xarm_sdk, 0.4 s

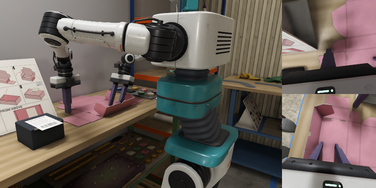R 460 -16 19, -1 43 -90, 100 2 0, 50. L 558 201 27, 0 1 -100, 2 -100 -1, 0. Base. Camera -267 742 361, 57 -78 -26, -80 -59 1
right.set_servo_cartesian([459.6, -16.3, 18.5, 179.9, -25.3, 91.2])
right.set_gripper_position(333)
left.set_servo_cartesian([558.0, 200.9, 27.4, -179.7, -0.1, 1.0])
left.set_gripper_position(0)
base.move(0.0, 0.0, 0.0)

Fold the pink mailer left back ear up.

right.set_servo_cartesian([459.6, -16.9, 4.7, 180.2, -24.7, 91.0])
left.set_servo_cartesian([562.0, 191.6, 9.8, -179.7, 0.0, 0.9])
left.set_gripper_position(1)
